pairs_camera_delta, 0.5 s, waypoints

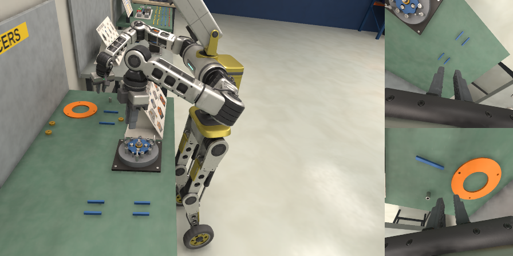R -493 -204 1405, -34 60 73, -75 30 -60, 20. L -194 -17 818, -22 84 50, 52 54 -66, 20. Base. Camera 824, 12 -82 -56

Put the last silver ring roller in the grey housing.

R: position x=+20 y=-9 z=+117 rotation rx=-0.1 ry=+0.8 rz=+0.1 | L: position x=+0 y=+0 z=+0 | base forward=+0 left=+0 turn_left=+0.0
